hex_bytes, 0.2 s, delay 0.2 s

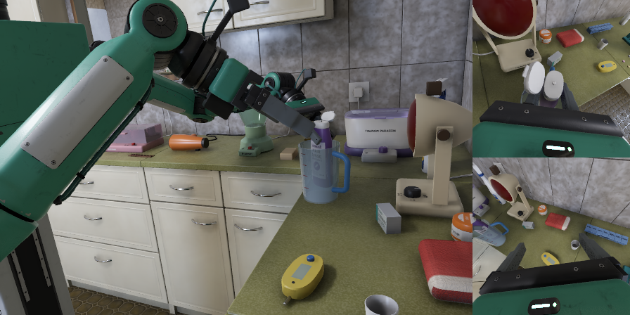R 63 94 487, 78 61 15, 20 -1 -98, 110. L 202 223 871, 42 63 -66, -84 -1 -55, 37. Camera 395, -3 28 96, 99 10 0

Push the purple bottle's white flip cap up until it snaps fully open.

8008008008008008000007A57FD84B800800800FFF
